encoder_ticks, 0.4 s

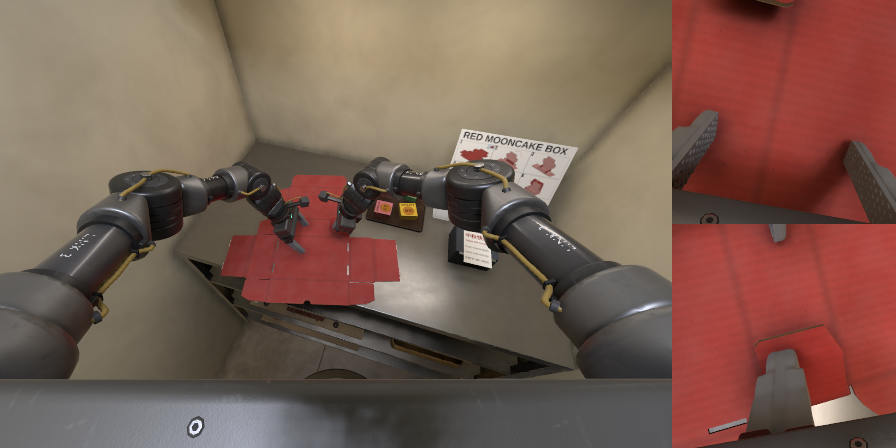R joints 70 2 -106 53 -44 -3 53, 615 -2 890, 18 31 -93, 98 -7 17, 0. L joints 68 14 -104 51 -47 15 37, 590 110 868, -2 -42 -91, -100 5 0, 96. Torso joints 907. Base. Head 0 54. Camera 118 -1 1593, 58 0 -81, 0 -100 0
2847,2075,841,2653,1546,2013,2650,0,2818,2211,867,2631,1511,2217,2468,96,907,0,0,2048,2047,2668

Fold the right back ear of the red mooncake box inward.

2832,2098,852,2730,1551,1958,2674,0,2808,2187,850,2581,1505,2245,2457,96,906,0,0,2048,2049,2666
